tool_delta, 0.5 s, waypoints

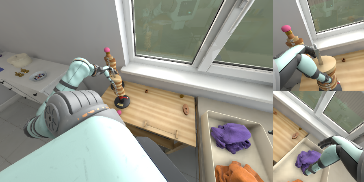R 467 375 48, -19 98 8, 35 0 94, 77, tips 12 -5 105, 18 84 105, 4 84 105. L -159 389 432, 51 86 -4, -8 0 -100, 72, tips 12 3 105, 18 -81 105, 3 -82 105. Base. Head 51 49. Camera 678, -3 78 63, 100 5 0

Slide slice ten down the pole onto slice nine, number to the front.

R500500500t500500500i500501500m500500500 L548497467492491515489t500494500i500506500m500506500 B500500500
